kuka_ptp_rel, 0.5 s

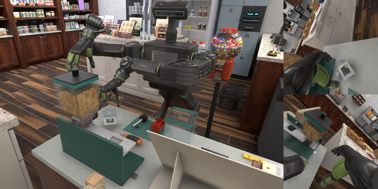R joints 95 50 -57 109 -108 103 -129, 484 -225 302, 0 0 -100, 100 0 0, 96, tips 15 -12 123, 21 106 124, 4 106 125, -13 107 122, -28 104 102. L joints 95 4 -93 101 56 -75 53, 444 -118 123, 18 19 -97, -71 71 0, 77, tips 15 -1 125, 24 -93 125, 6 -93 125, -10 -40 66, -22 -39 60. Torso joints 309. Base. Camera 1038 441 563, -77 -48 -43, -54 84 2

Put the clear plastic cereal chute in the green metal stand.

R: PTP_REL {A1 0.02, A2 -0.05, A3 -0.01, A4 -0.04, A5 -0.01, A6 0.02, A7 0.00}
L: PTP_REL {A1 -2.40, A2 -0.10, A3 -3.06, A4 -0.27, A5 -3.33, A6 2.39, A7 2.46}
